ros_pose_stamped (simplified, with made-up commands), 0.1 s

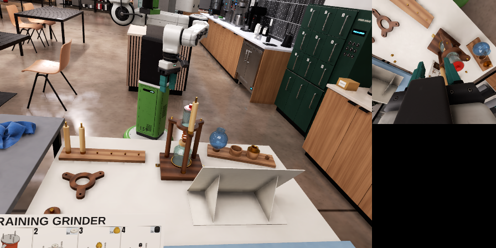R 502 355 433, 0 1 -100, -97 26 0, 50. Base. Camera 1464 766 818, -85 -26 -47, -37 92 15
pose: {position: {x: 0.5018, y: 0.3554, z: 0.4333}, orientation: {x: -0.608, y: 0.794, z: 0.003, w: 0.004}}
gripper: {position: 0.0500}
base: {forward: 0.0000, left: 0.0000, turn_left: 0.000}

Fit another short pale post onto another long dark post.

pose: {position: {x: 0.5063, y: 0.3035, z: 0.4183}, orientation: {x: -0.649, y: 0.761, z: 0.002, w: 0.002}}
